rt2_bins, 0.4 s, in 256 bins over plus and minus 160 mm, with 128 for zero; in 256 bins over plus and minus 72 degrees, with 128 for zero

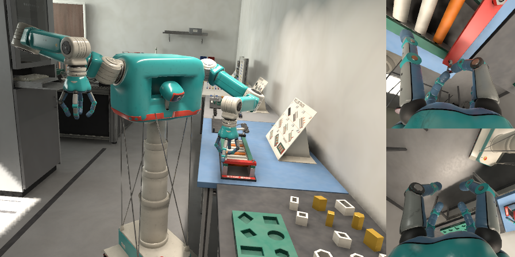R 301 -489 301, 0 0 -100, 45 89 0, 49, tips 0 -31 123, 31 0 123, 0 31 123, -31 0 123. L 448 77 103, -1 0 -100, 80 60 -1, 8, tips 0 10 111, 83 0 119, 0 -11 111, -80 0 120. Base. Camera 1328 -810 559, -75 60 -27, 61 79 6

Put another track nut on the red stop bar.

0 128 128 128 128 128 128 157 128 128 128 128 128 128 128 128 128 128 128 128 128 127 124 128 127 128 255 128 128 128 128 128 128 128 128 128 128 128 128 128 128 128
